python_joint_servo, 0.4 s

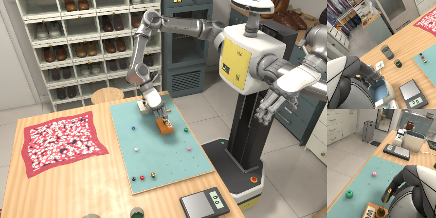R joints 101 36 -112 83 -16 43 125, 553 77 99, -34 4 -94, 10 99 0, 19, tips 16 26 122, 17 76 123, 7 46 79, -11 43 71. L joints -24 97 74 112 103 -99 26, 398 546 416, 0 0 -100, -100 0 0, 104, tips 9 10 133, 25 -112 135, 6 -113 135, -11 -113 131. Torso joints 687. Base. Camera 933 949 888, -31 -72 -62, -92 40 -1
right.servo_j([1.763, 0.637, -1.960, 1.457, -0.281, 0.744, 2.174])
right.gripper.move(0.019)
right.move_thumb(0.016, 0.026, 0.122)
right.move_index(0.017, 0.076, 0.123)
right.move_middle(0.007, 0.046, 0.079)
right.move_ring(-0.011, 0.043, 0.071)
left.servo_j([-0.420, 1.695, 1.293, 1.960, 1.805, -1.726, 0.452])
left.gripper.move(0.104)
left.move_thumb(0.009, 0.010, 0.133)
left.move_index(0.025, -0.112, 0.135)
left.move_middle(0.006, -0.113, 0.135)
left.move_ring(-0.011, -0.113, 0.131)
torso.move(0.687)
base.move(0.000, 0.000, 0.000)

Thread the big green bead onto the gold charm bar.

right.servo_j([1.763, 0.622, -1.958, 1.383, -0.263, 0.802, 2.155])
right.gripper.move(0.020)
right.move_thumb(0.016, 0.025, 0.122)
right.move_index(0.018, 0.076, 0.123)
right.move_middle(0.007, 0.047, 0.080)
